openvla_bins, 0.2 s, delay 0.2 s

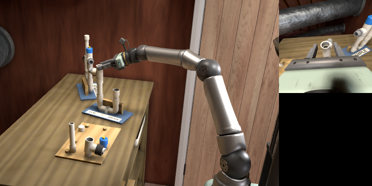R -190 -134 1582, -94 27 22, 10 -38 92, 55. Base. Camera 783, 4 -91 -40

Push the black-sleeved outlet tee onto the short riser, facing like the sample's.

143 146 102 129 130 129 139 128 128 128
